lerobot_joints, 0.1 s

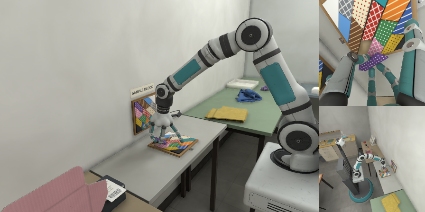R joints -4 22 107 1 42 -99, 610 38 58, 16 2 -99, -21 98 -2, 26, tips 0 -22 147, 104 -34 136, 12 16 147, -12 17 147, -108 -35 134. Torso joints 412. Base. Camera 48 778 542, 57 -76 -32, -81 -59 -4
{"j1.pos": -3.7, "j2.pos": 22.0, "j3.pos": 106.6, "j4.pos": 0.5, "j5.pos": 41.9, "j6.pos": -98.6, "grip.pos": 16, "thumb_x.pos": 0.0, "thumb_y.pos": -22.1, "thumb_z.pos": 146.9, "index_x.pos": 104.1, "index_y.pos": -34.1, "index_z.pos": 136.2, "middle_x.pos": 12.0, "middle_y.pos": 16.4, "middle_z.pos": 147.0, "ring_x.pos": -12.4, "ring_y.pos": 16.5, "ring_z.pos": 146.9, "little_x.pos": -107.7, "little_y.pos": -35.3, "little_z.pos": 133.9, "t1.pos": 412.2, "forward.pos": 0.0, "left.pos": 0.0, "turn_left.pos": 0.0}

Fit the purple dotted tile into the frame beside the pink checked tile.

{"j1.pos": -2.4, "j2.pos": 25.4, "j3.pos": 101.9, "j4.pos": 0.3, "j5.pos": 46.6, "j6.pos": -121.0, "grip.pos": 7, "thumb_x.pos": 0.0, "thumb_y.pos": -18.7, "thumb_z.pos": 145.6, "index_x.pos": 103.9, "index_y.pos": -34.1, "index_z.pos": 136.4, "middle_x.pos": 10.0, "middle_y.pos": 14.5, "middle_z.pos": 145.9, "ring_x.pos": -11.1, "ring_y.pos": 13.9, "ring_z.pos": 145.8, "little_x.pos": -107.9, "little_y.pos": -35.4, "little_z.pos": 133.8, "t1.pos": 412.2, "forward.pos": 0.0, "left.pos": -0.1, "turn_left.pos": 0.0}
